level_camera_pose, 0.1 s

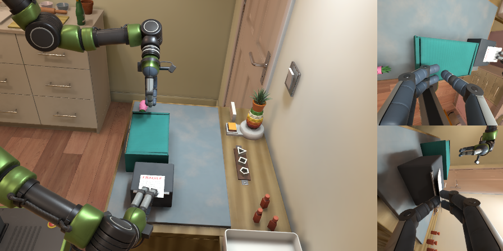R -47 673 512, 26 20 95, 0 -98 20, 0, tips 0 -7 144, 12 7 146, -12 7 146. L -79 605 855, 4 91 -40, 2 -40 -91, 2, tips 0 10 146, 12 -9 147, -12 -9 146. Base. Camera 1624, 5 63 77, 100 -8 0
R488668378526520595500402520000t500500500i500500500m500500500 L480651464504591460502460409002t500500500i500500500m500500500 B500500500

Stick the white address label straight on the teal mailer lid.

R488663378526521594500402521000t500507497i500494498m500495497 L480651464504591460502460409003
